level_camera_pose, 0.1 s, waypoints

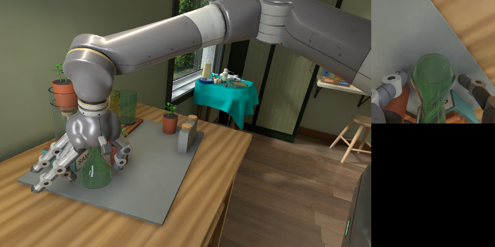R -189 372 484, -9 99 15, -86 0 -50, 89, tips 0 -57 176, 30 125 157, 0 55 178, -30 124 157. Camera 413, 4 42 91, 99 -10 0
R453593371491599515414500450089t500500500i500500500m500500500r500500500

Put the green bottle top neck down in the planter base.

R453593371491599515414500449079t500508500i500499501m500492500r500499501
